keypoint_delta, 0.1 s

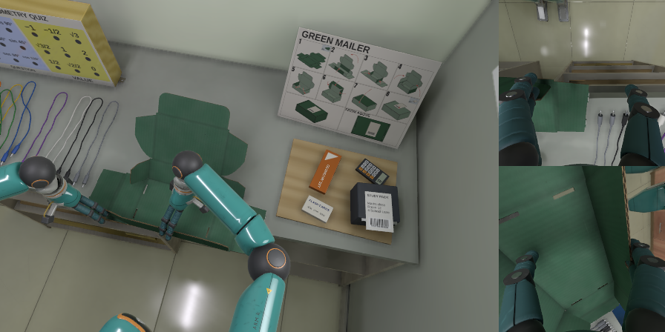R -170 974 286, -18 95 -26, -53 -32 -79, 126, tips 0 -76 145, 12 74 147, -12 73 146. L -463 957 296, -2 100 -7, -97 0 25, 126, tips 0 75 145, 12 -74 147, -12 -74 146. Base. Camera 1855, 2 91 42, 100 -3 0

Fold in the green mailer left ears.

R504510504497502493497495496t500494497i500500500m500496501 L526500532500500501500500501t500500500i500500499m500499500
